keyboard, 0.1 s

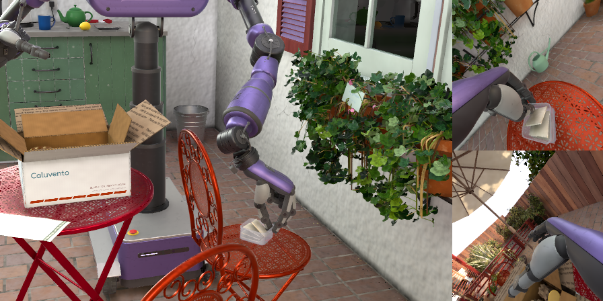R -649 309 1791, 70 16 -70, -70 -3 -71, 168, tips 26 -19 216, 37 182 218, 7 183 219, -22 184 213, -49 181 180. L 192 876 1830, 0 100 0, -100 0 -3, 0, tips 27 -70 216, 42 -89 219, 10 -95 217, -17 -75 98, -38 -73 89. Camera 1400, 1 31 95, 100 -3 0

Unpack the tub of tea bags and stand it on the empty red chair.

L> f1
